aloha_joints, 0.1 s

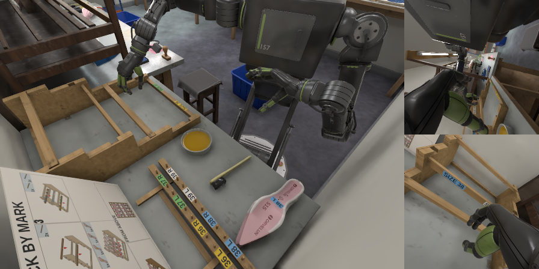R joints 86 104 -94 125 56 -57 55, 367 -470 915, 2 1 -100, 92 -38 2, 32, tips 14 25 124, 23 72 125, 6 71 125, -10 40 66, -21 39 60. L joints 17 13 -13 133 96 -91 -74, 272 -6 990, 20 -74 -64, 67 58 -46, 96, tips 15 12 123, 21 -106 124, 4 -106 125, -13 -107 122, -28 -104 102. Torso joints 386. Base. Camera 825 98 1387, -58 -33 -75, -48 88 -1
[0.290, 0.228, -0.224, 2.313, 1.668, -1.587, -1.294, 1.00, 0.015, 0.012, 0.123, 0.021, -0.106, 0.124, 0.004, -0.106, 0.125, -0.013, -0.107, 0.122, -0.028, -0.104, 0.102, 1.497, 1.812, -1.638, 2.185, 0.982, -0.991, 0.961, 0.33, 0.014, 0.025, 0.124, 0.023, 0.072, 0.125, 0.006, 0.071, 0.125, -0.010, 0.040, 0.066, -0.021, 0.039, 0.060, 0.386, 0.000, 0.000, 0.000]

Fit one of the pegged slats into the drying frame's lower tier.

[0.290, 0.228, -0.223, 2.313, 1.669, -1.587, -1.294, 1.00, 0.015, 0.012, 0.123, 0.021, -0.106, 0.124, 0.004, -0.106, 0.125, -0.013, -0.107, 0.122, -0.028, -0.104, 0.102, 1.491, 1.673, -1.619, 2.214, 0.918, -1.094, 1.115, 0.32, 0.015, 0.024, 0.124, 0.023, 0.071, 0.125, 0.006, 0.071, 0.126, -0.010, 0.040, 0.066, -0.021, 0.039, 0.060, 0.386, 0.000, 0.000, 0.000]
